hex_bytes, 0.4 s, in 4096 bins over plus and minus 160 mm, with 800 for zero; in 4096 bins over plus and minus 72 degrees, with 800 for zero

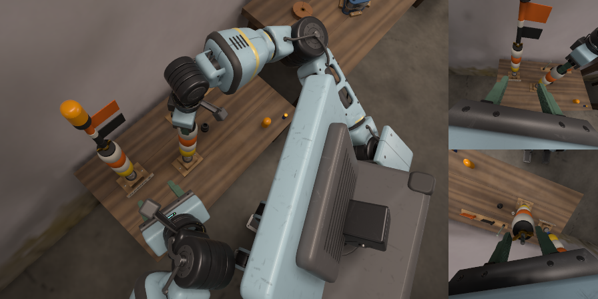R -10 680 300, 1 100 1, -19 2 -98, 50. L -63 571 80, -42 71 56, 80 0 60, 60. Base. Camera 1698, 12 94 31, 99 -13 0

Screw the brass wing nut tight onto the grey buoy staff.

80180180080C7F92718CA800800800800800800736800800800
